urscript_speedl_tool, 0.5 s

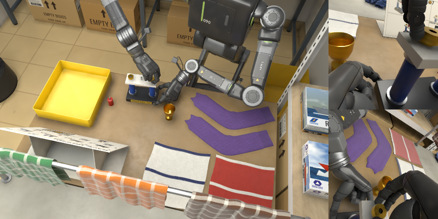R -45 1020 816, 3 100 -2, 76 -3 -65, 16, tips 15 30 124, 24 62 126, 6 60 125, -10 43 56, -22 42 51. L -26 1155 814, -76 64 9, 11 0 99, 50, tips 15 -3 124, 15 -91 125, 6 -45 63, -10 -43 56, -22 -41 51. Base. Camera 1173, 1 84 54, 100 -1 0

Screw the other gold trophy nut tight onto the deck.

speedl(in_tool([0.000, -0.001, 0.000, 0.01, -0.02, 0.68]), a=5) # right
rq_move(252) # right
set_thumb([0.000, 0.000, 0.000]) # right
set_index([0.000, 0.000, 0.000]) # right
set_middle([0.000, 0.000, 0.000]) # right
set_ring([0.000, 0.000, 0.000]) # right
set_little([0.000, 0.000, 0.000]) # right
speedl(in_tool([0.000, 0.000, 0.000, 0.00, 0.00, 0.00]), a=5) # left
rq_move(161) # left
set_thumb([0.000, 0.000, 0.000]) # left
set_index([0.000, 0.000, 0.000]) # left
set_middle([0.000, 0.000, 0.000]) # left
set_ring([0.000, 0.000, 0.000]) # left
set_little([0.000, 0.000, 0.000]) # left
set_base([0.000, 0.000, 0.000])
